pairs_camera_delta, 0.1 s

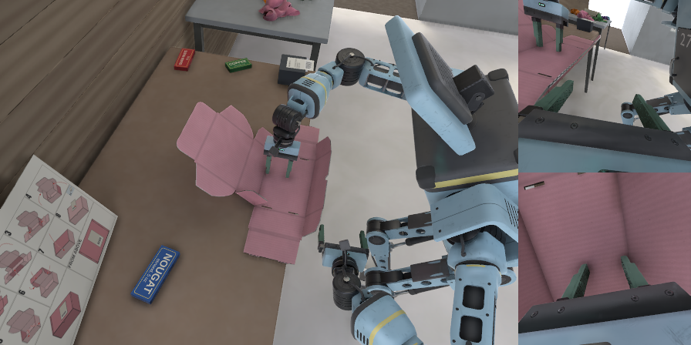R 64 -3 1269, -11 78 61, -98 -20 8, 58. L 243 177 1095, 12 -57 81, 99 15 -4, 108. Base. Camera 1762, 6 -64 -77

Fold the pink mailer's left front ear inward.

R: position x=+1 y=+9 z=+11 rotation rx=+0.1 ry=+0.1 rz=-0.2 grip=+1 | L: position x=-1 y=-2 z=+1 rotation rx=+0.0 ry=+0.0 rz=+0.0 | base forward=+0 left=+0 turn_left=+0.0
